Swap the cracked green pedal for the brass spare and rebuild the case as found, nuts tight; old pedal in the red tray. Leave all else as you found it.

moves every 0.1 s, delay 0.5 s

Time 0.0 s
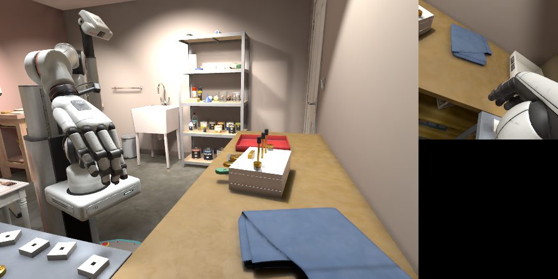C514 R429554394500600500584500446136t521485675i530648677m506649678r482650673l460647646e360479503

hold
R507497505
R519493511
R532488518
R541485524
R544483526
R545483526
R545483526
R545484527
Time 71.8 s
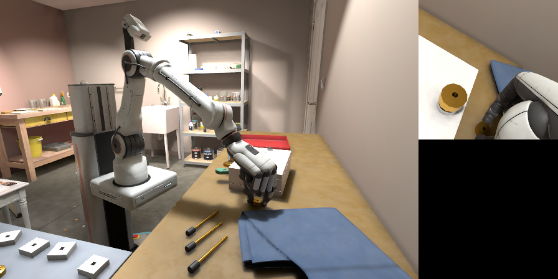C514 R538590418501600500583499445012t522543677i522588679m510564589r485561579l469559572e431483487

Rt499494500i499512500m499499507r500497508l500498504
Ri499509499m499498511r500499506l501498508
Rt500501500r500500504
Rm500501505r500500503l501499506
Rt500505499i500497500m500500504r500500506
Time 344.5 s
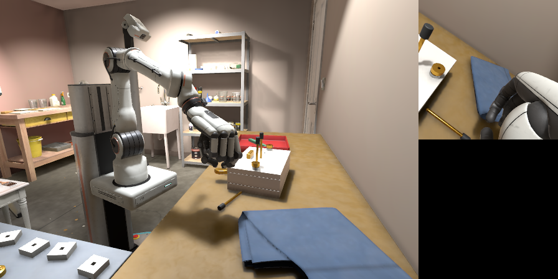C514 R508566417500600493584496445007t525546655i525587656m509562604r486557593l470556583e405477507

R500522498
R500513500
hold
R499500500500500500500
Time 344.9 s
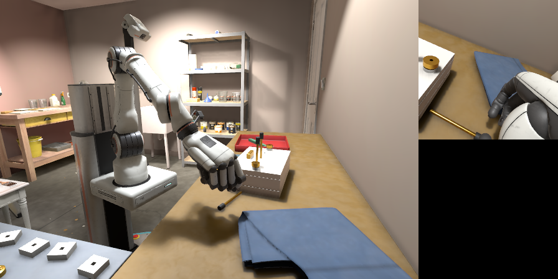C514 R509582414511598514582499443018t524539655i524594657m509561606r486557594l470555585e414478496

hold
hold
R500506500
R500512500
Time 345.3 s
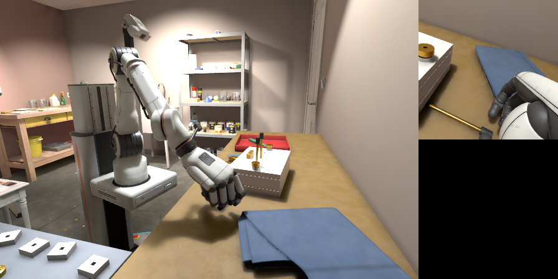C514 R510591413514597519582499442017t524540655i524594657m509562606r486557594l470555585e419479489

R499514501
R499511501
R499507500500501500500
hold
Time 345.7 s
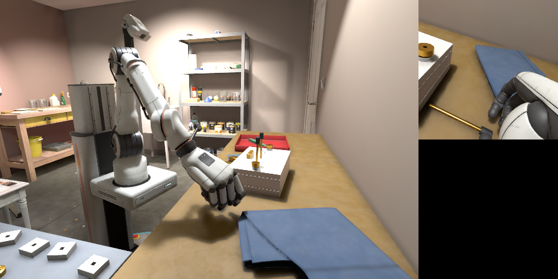C514 R510591413514597519582499442017t524540655i524594657m509562606r486557594l470555585e419480489

hold
Rt500503499i500497499m500500498r500500499l500500499
Rt501510497i502490497m500500496r500500496l500501497
Rt502516494i503484493m500499495l501501496
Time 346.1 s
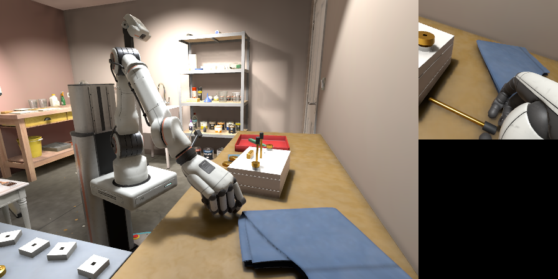C514 R510597413514597519582500442016t524540654i524594656m509562606r486557594l470555585e420480487

Rt502518493i503483492m500500495r500500496l501501496
Rt501513495i502488495m500500495r500500496l501501496
Rt501508498i501493498m500500496r500500496
Rt500503500i501495500m500500496r500501496l501501497
Rt499501500i500497500m500500496r500501496l500501497
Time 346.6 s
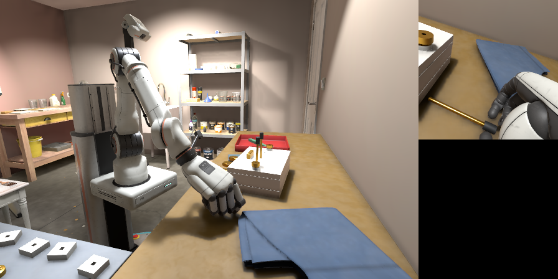C514 R510597413514597519581500442011t524544653i525590655m509561603r486557592l470555584e421480486

Rt500504499i501494499m500500496r500501496l500501497
Rt500506499m500500496r500501496l500501497
Rt500507498i501493498m500501497l500501497
R499498501t501510496i502490496m500502498r499502498
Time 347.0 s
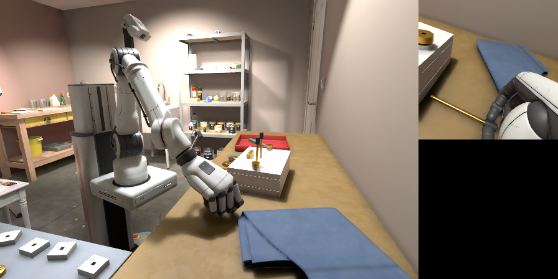C514 R510597413514597519581500442000t526553651i526583653m509561597r486557587l470557578e421480486

R499486500499500500500t501512495i502488495m500502498
R499471499497499501500t501511495i502489495m500502498r499502499l500501499
R499457500493499503500t501508496i501492496r500502498
R499450502490499505500t501510495i501491495
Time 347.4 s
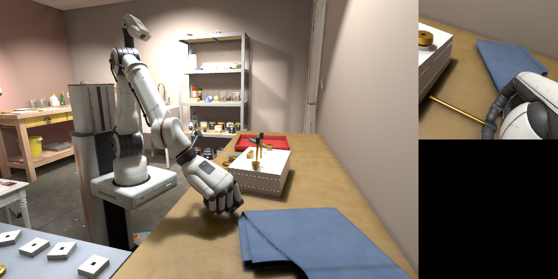C514 R510597412514597519581500442000t525552653i526582654m509561592r486558582l470558575e421480486

R500445503487498506500t502512494i502489494
R501445504486498507500t502514493i503487493
R502446508486498508500t502516492i503485492
R502446512486498508500i503484491
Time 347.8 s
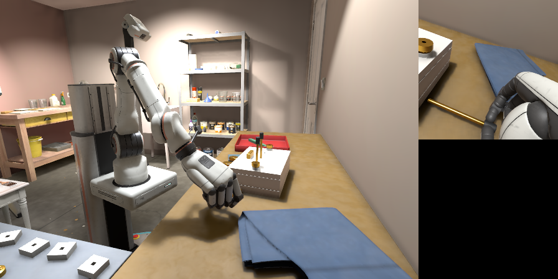C514 R510591412514598517581499442000t525552653i526581655m509564589r486560580l469559573e418479490

R502448517485498508500t502518491i503482490
R502450522485498508500
R502452524485498508500
R503453525485498508500
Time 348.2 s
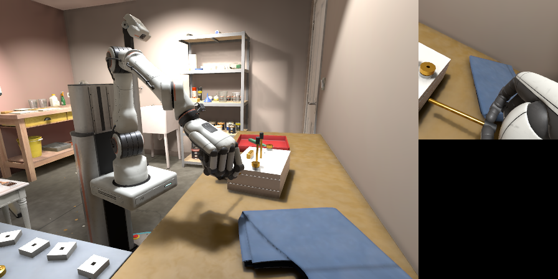C514 R509569412506600500583495444000t525552653i526581655m509564588r486561579l469560572e410477502

R505455528484498508500
R508460530484498508500
R514469532485498509500
R520479536484498509500
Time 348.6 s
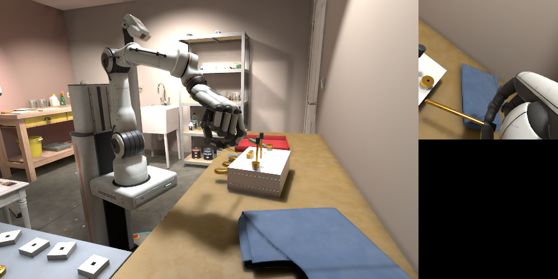C514 R510546418495597477585493448000t525552654i529581656m509564588r486561579l469560572e402478510

R526491539484498509500
R531500542485498508500
R535509543486498508500
R535514541487498508500
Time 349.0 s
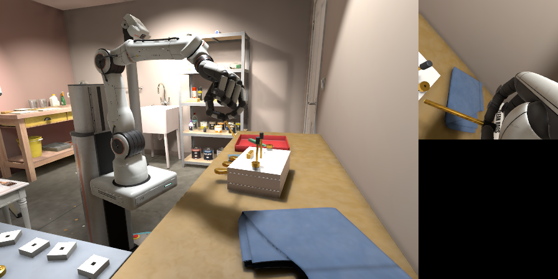C514 R511526429485588455587490452000t525552654i529581656m509564588r486561579l469560572e395478511

R535516540488498507500
R535516540488498507500
R534516540487498507500t503519491
R534517540487498507500
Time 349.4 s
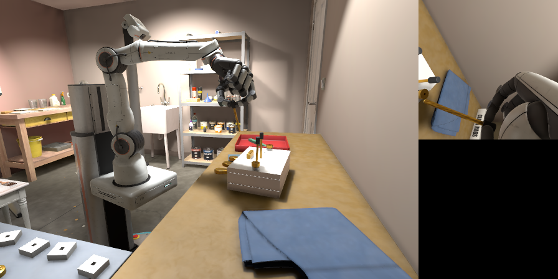C514 R522520445477572435590489457000t525552654i529581656m509564588r486561579l469560572e402478506

R533516540487499507500
R532516538487499506500
R528519533489498505500
R521521525492498504500
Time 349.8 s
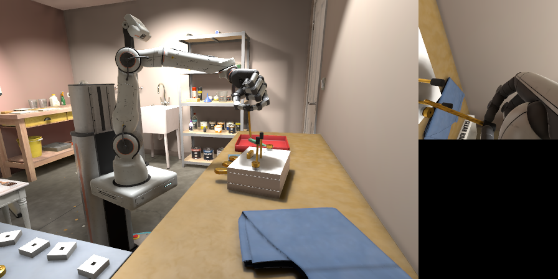C514 R537525462473556422592490461000t525552654i529581656m509564588r486561579l469560572e421478507

R512520513495499503500
R504518504
R499510499t503516491i500483490
Rt502513494i499487493r499501499
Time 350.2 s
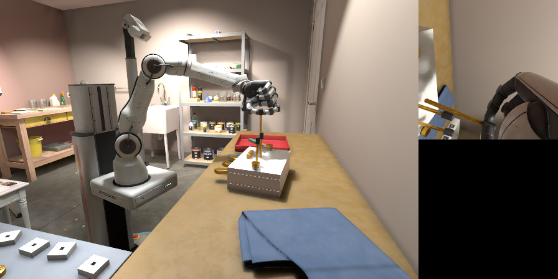C514 R552531479469536412593492464000t526553654i529581656m509564588r486561579l469560572e443485516

Rt502508496i499491495m500500499l500500499
Ri501493496
Rm500500501l501500500
Rm500500501
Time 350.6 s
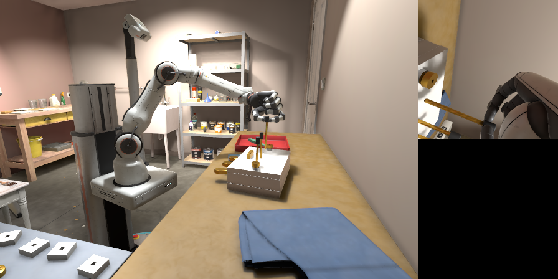C514 R559539486469527409594493466000t526553654i529581656m509564588r486561579l469560572e452491521

R498499499
hold
R498499499
R498499499
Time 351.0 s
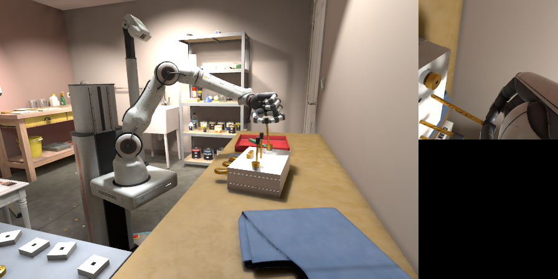C514 R558541486469527409594494466000t526552654i526581656m509564588r485561578l468560571e452491521

hold
hold
R499499499501500502500
R499500499502500504500
R498500500502500505500
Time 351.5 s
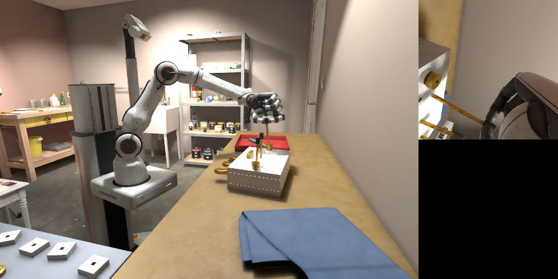C514 R558541485469528409594494466000t526553654i526581656m509564589r485562578l469560571e452491521

R498500500502500505500t501510496i502490495r500500501l500499501
R498500499502500505500t501508497i502492496
R499500499502500504500
R499499500502500502500t501510495i502490495l501500500
R499499500501500501500t501508496i501492496
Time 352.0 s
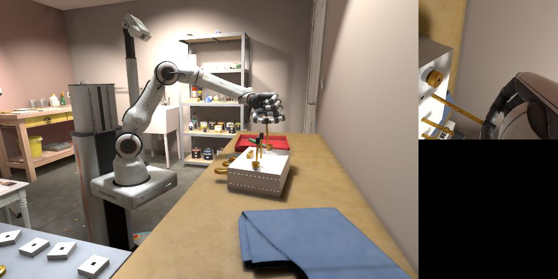C514 R558541485468528409594498466000t526553654i526581656m509564589r485562578l469560571e452491520

hold
hold
R498500499500500499500
R498502500499500498500
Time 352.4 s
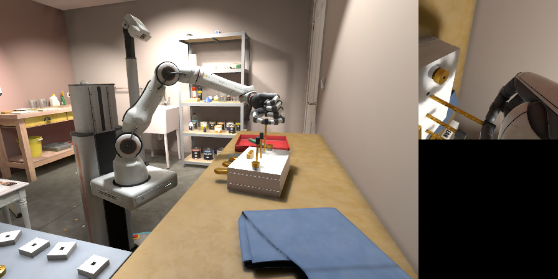C514 R558541485466528410594506466000t526552654i526581656m509564589r485561580l468559572e453491520

R498504500499500498500
R499504500
R499504499
R499504499
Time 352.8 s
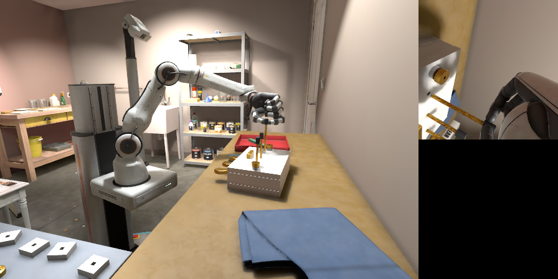C514 R558541485466528410594506466000t526552654i526581656m509564589r485561580l468559572e453491520

R498504500
R498504500
R499504500
R499504499
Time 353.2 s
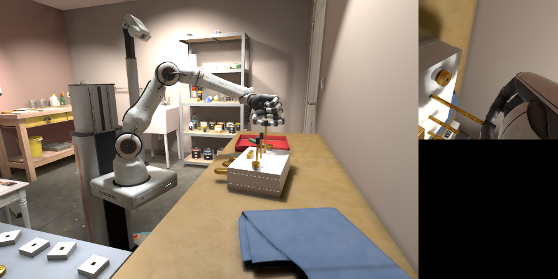C514 R558543485467528410594504466000t526552654i526581656m509564589r485561580l468559572e453491520

R499504499
R499504499
R499504500
R498504500
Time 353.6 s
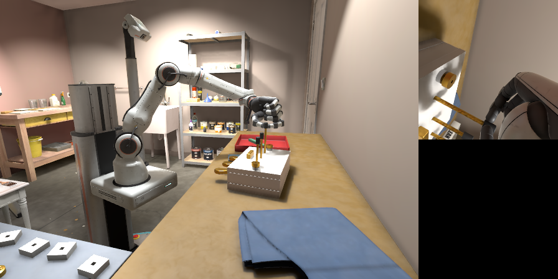C514 R558546485467528410594504466000t526552654i526581656m509564589r485561580l468559572e454492521

R498504500t500508497
R499504499
R499504499
R499504499
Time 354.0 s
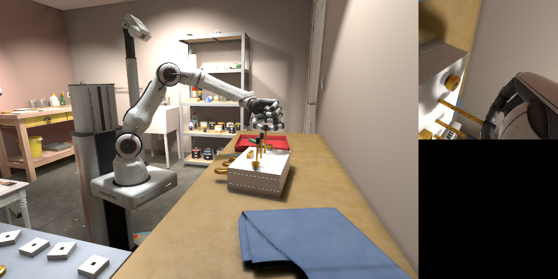C514 R558548485467528410594504466000t526552654i526581656m509564589r485561580l468559572e454492521

R498504500
R498504500
R499503500
hold
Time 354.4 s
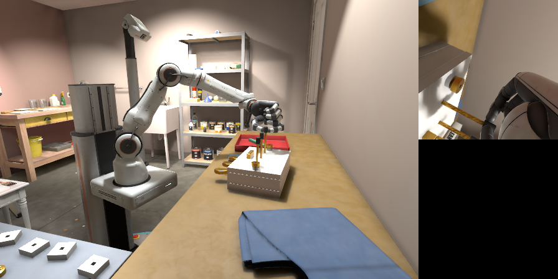C514 R558550485467528410594504466000t526552654i526581656m509564589r485561580l468559572e455493521

hold
hold
Rt501504498i501496498
Rt501500500i500499500
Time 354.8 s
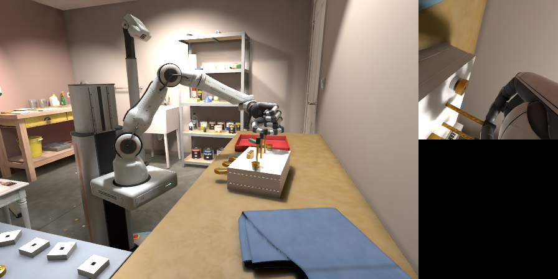C514 R558552485467528410594504466000t526552654i526581656m509564589r485561580l468559572e455493521

Rt500499500i500501500
Rt500498500i500502500
Rt500498500i500502500
Rt500497500i500503500
Rt500491500i499508500m500498506r500497504l501497503
Rt499486502i498513500m500497510r500498504l501498504
Rt498483503i497515502m500498512r500497509l501497508
Rt498489502m500500509r500500506l501500505
Rm500501506r500499504l501499503
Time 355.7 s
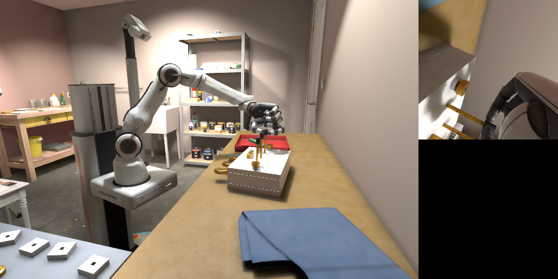C514 R558553485467528410594504466003t525550654i526584656m509564589r485561580l468559572e456493521

Rm500500504r500500503l501500502
R499495502i500501500r500500503l500500502
R501487508r500500503l500500502
R500480515r500500503l500500503
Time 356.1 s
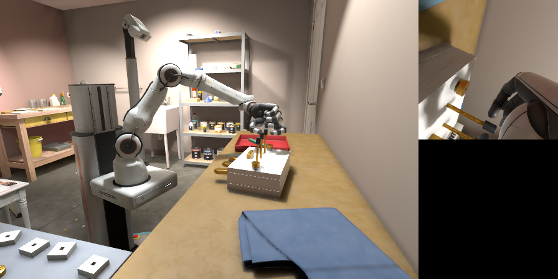C514 R558553485467528410594504466022t524536656i524597657m509561598r486559585l469557577e456493521

R495477521r500499502l501500502
R484479524r500499502l501500502
R472483526
R467487526
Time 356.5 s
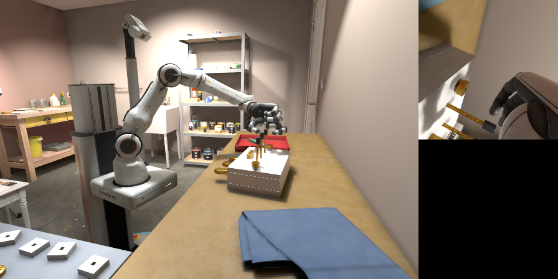C514 R558552486467528410594504466030t523531657i523602658m509562605r486558590l469556581e455493521

R469488524
R474491519
R481493514
R488496508
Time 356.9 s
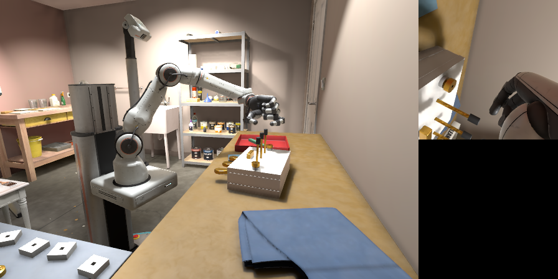C514 R556543494467528410594504467030t523531657i523602658m509562605r486557593l470556584e453492523

R495498503
hold
hold
hold
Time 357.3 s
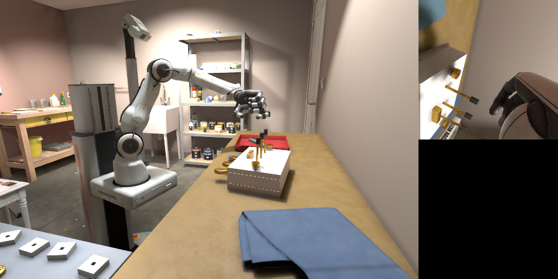C514 R543538505468528410594504467030t523531657i523602658m509562605r486557594l470556585e444487524

hold
hold
hold
hold
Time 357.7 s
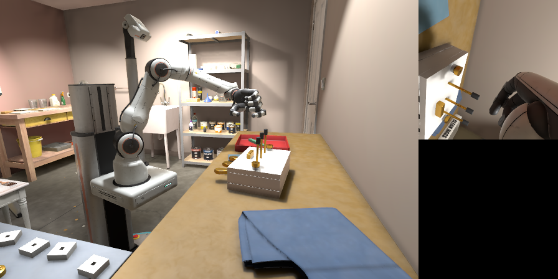C514 R540537507467528410594504467030t523531657i523602658m509562605r486557594l470556585e443487525

hold
hold
hold
hold
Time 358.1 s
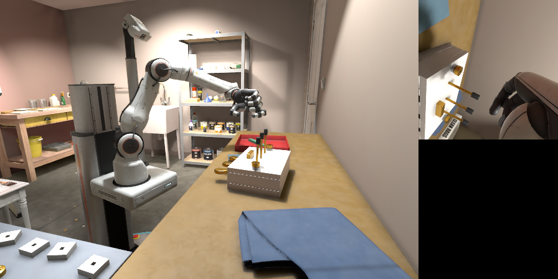C514 R540538507467528410594504466030t523531657i523602658m509562605r486557594l470556585e443487525

hold
hold
hold
hold
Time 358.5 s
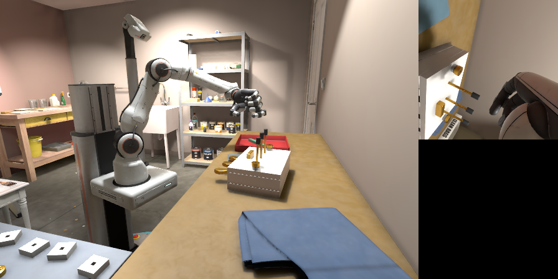C514 R540538507467528410594504466030t523531657i523602658m509562605r486557594l470556585e443487525

done
